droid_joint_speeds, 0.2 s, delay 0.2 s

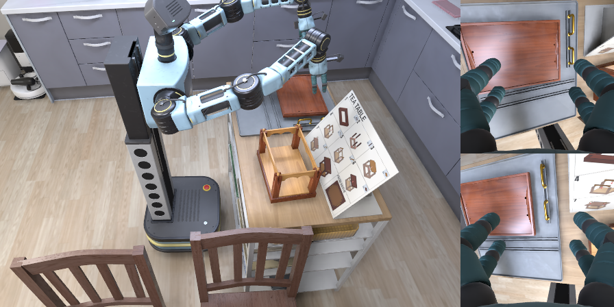R joints 104 -2 -82 37 -86 85 -46, 635 19 292, 25 25 -94, -3 -96 -26, 79, tips 19 -48 131, 19 47 131, -19 48 131, -19 -48 132. L joints 109 37 -95 52 -71 87 -73, 641 266 294, 24 -26 -94, -3 -97 26, 79, tips 18 48 131, 19 -48 131, -19 -48 131, -19 48 131. Torso joints 677. Base. Camera 267 -1047 1076, 1 66 -75, 100 -2 0

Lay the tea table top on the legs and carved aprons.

[0.00, 0.03, 0.01, 0.03, 0.00, 0.00, 0.00, 0.29, 0.000, 0.000, 0.000, 0.000, 0.000, 0.000, 0.000, 0.000, 0.000, 0.000, 0.000, 0.000, 0.01, -0.02, 0.00, 0.01, 0.00, 0.00, 0.02, 0.29, 0.000, 0.000, 0.000, 0.000, 0.000, 0.000, 0.000, 0.000, 0.000, 0.000, 0.000, 0.000, 0.000, 0.027, 0.114, 0.15]
